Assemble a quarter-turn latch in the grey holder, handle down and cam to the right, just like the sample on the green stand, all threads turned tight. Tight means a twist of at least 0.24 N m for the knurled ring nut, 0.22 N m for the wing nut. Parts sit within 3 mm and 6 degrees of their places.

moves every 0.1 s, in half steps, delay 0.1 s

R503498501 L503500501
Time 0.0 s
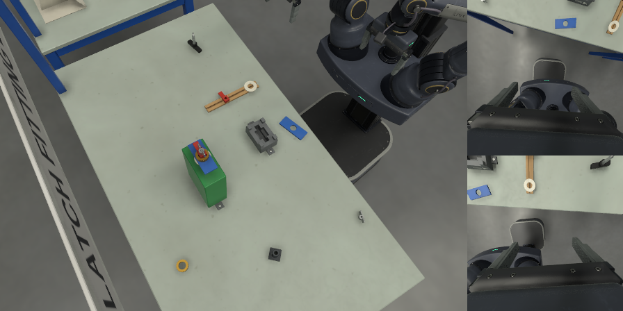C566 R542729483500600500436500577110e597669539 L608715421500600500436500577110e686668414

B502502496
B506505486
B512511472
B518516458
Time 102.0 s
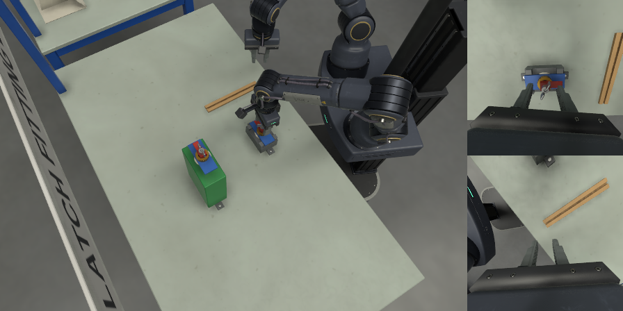C566 R526759455500600500400500497029e573679514 L528769395500600500449500586049e591676364

L502498499500376500500
L503498501500380500477
L503498501500426500500
L503498501500470500500
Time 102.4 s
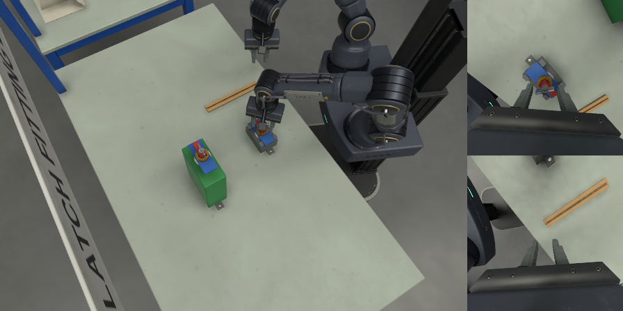C566 R526759455500600500400500497029e573679514 L528769395500600500401500517049e592674368

hold
hold
hold
hold
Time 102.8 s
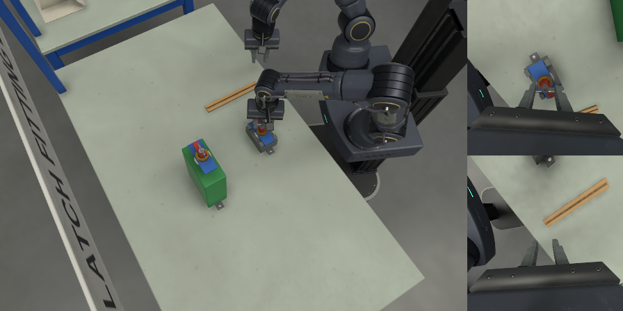C566 R526759455500600500400500497029e573679514 L528769395500600500400500504037e593674369

hold
L502500499498550501500
L502500499498600501500
L502500499500624500500e494512474
L500500500500622500500
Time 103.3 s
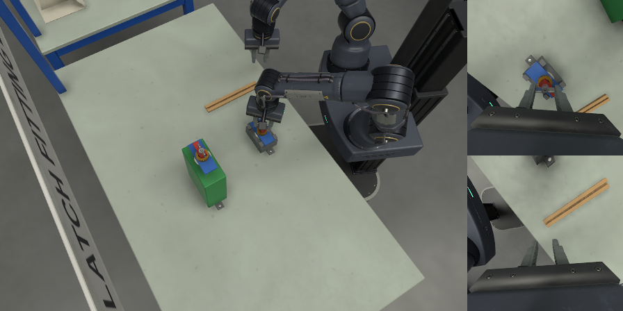C566 R526759455500600500400500497029e573679514 L528769395500600500407500537037e592674368

L502500499500624500500
L502500499500628500500
L502500499500626500500
L502500499500624500500
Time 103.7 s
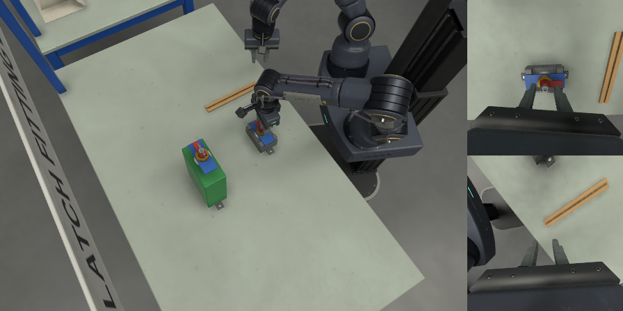C566 R526759455500600500400500497029e573679514 L528769395500600500471500596037e591677363

L502500499498624501500
L502500499498626501500e492514475
L502500499500626500500
L500500500500626500500
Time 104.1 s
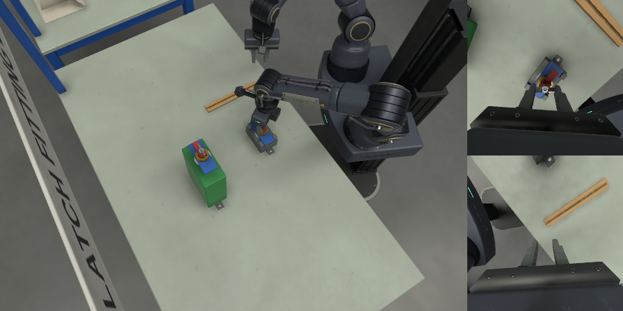C566 R526759455500600500400500497029e573679514 L528769395500600500556500583037e590679359

L500500500500624500500
L503500501501618502512
L503500501501576502500
hold
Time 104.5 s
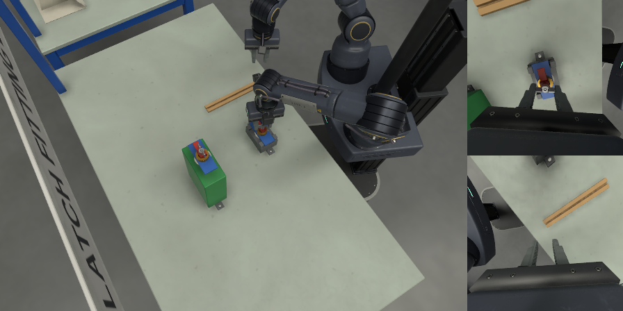C566 R526759455500600500400500497029e573679514 L528769395500600500599500510037e589682354

hold
L500498500498492501500
L502498499500450500500
L503498501500404500500
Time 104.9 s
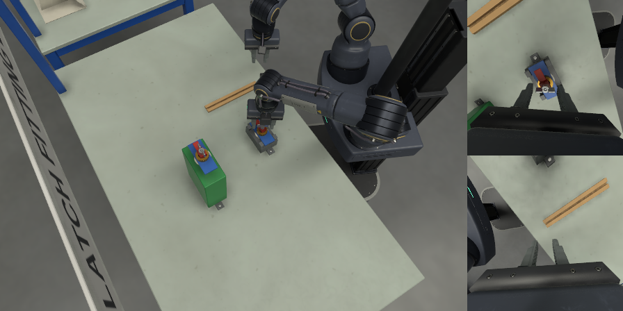C566 R526759455500600500400500497029e573679514 L528769395500600500600500498049e588682354

L503498501500380500500
L501498502500374500500e503490519
L500498500500374500500
L502498499500374500500
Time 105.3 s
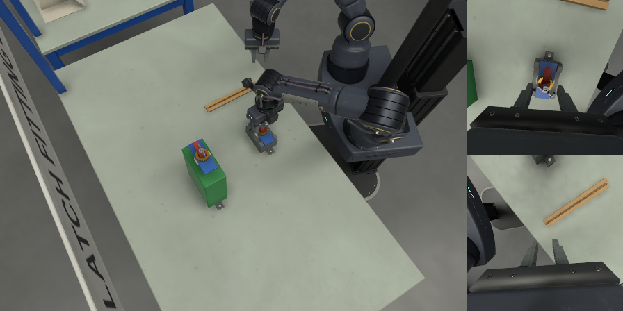C566 R526759455500600500400500497029e573679514 L528769395500600500573500568049e590679358

L503498501500374500500
L503500501500374500500
L503500501500376500500
L503498501500374500500
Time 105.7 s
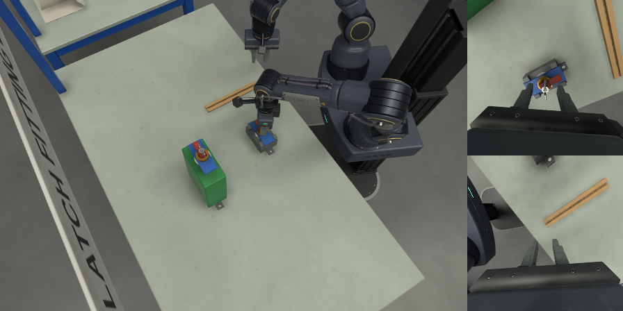C566 R526759455500600500400500497029e573679514 L528769395500600500493500600049e591677362

L503498501500376500500
L502498499500374500500e503494514
L500498500498374501500
L501498502501380502477
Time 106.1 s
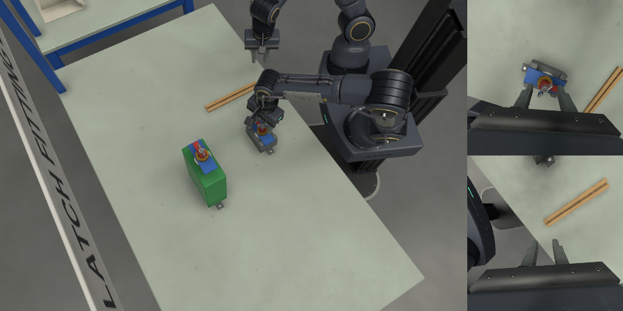C566 R526759455500600500400500497029e573679514 L528769395500600500418500557049e592675366

L503498501501422502500
L504498498500470500500
L502500499
hold
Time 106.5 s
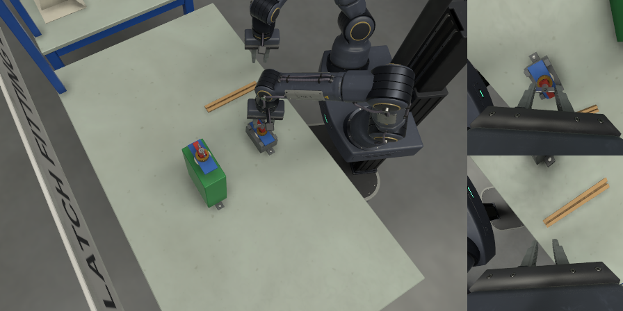C566 R526759455500600500400500497029e573679514 L528769395500600500400500503037e593674369

hold
L503500501500510500500
L503500501500550500500
L503500501500596500500
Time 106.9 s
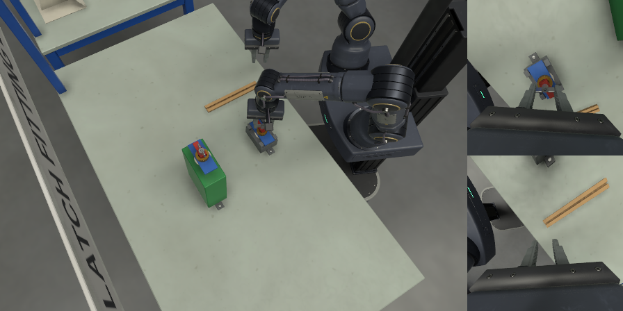C566 R526759455500600500400500497029e573679514 L528769395500600500400500509037e593674369

L502500499500618500500
L502500499500626500500
L502500499498626501500
L500500500498626501500
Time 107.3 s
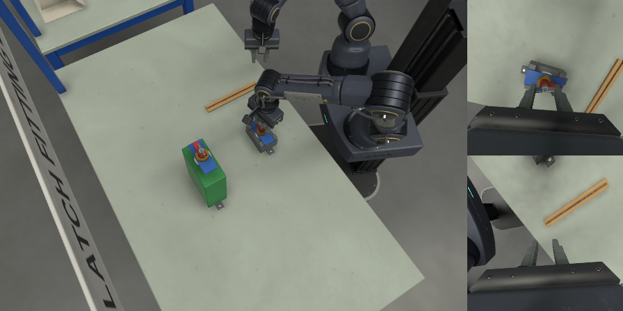C566 R526759455500600500400500497029e573679514 L528769395500600501440500580037e592675365

L500500500498626501500e489514474
L500500500498624501500
L502500499500628500500
L500500500498628501500
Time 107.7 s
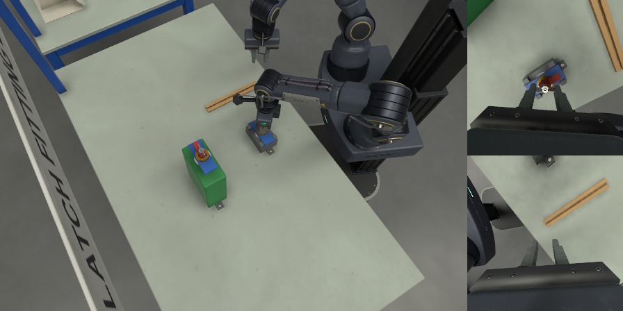C566 R526759455500600500400500497029e573679514 L528769395500600500526500597037e591678360

L500500500498624501500
L500500500498624501500
L502500499500624500500
L502500499501616502512
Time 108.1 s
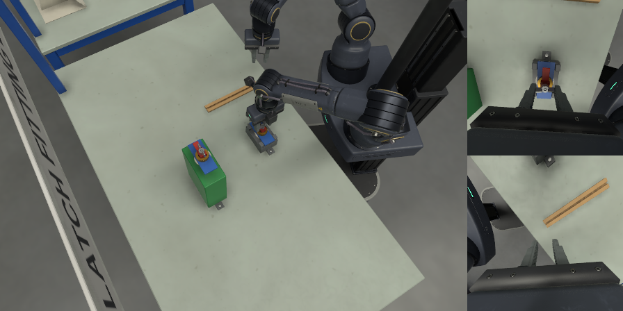C566 R526759455500600500400500497029e573679514 L528769395501600500591499540037e589680356

L502500499499576503500
L500500500499532503500
hold
L503500501500500500500
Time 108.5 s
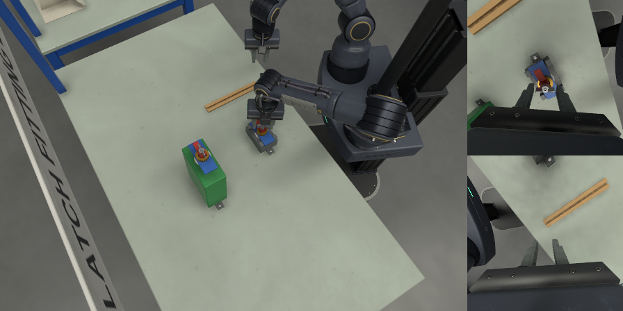C566 R526759455500600500400500497029e573679514 L528769395500600500600500496049e588682354

L503498501
L503498501
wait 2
L503498501500450500500
L503498501500400500500e502492513
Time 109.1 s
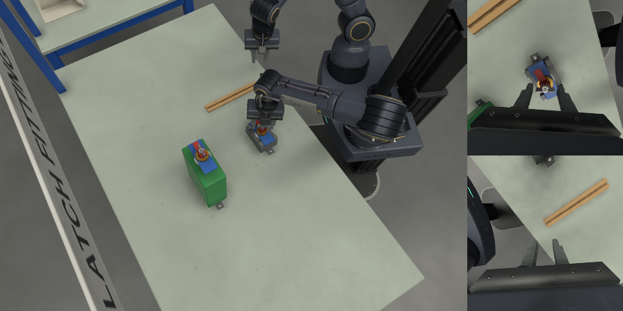C566 R526759455500600500400500497029e573679514 L528769395500600500600500496049e588682354

L501498502500374500500
L502500499500376500500
L502500499500376500500
L503498501500376500500
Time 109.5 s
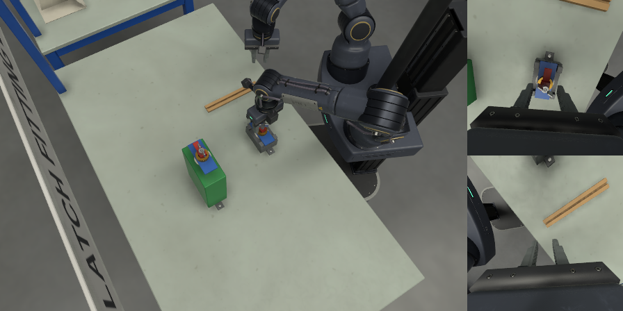C566 R526759455500600500400500497029e573679514 L528769395500600500573500569049e589680357

L503498501500376500500
L500498500500376500500
L501500502500374500500
L503498501500374500500
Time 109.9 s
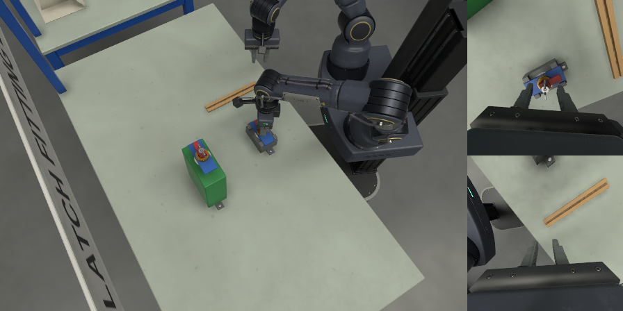C566 R526759455500600500400500497029e573679514 L528769395500600500493500600049e591677362

L503498501500376500500e504494516
L502498499500374500500
L502498499498374501500
L503498501498382501477
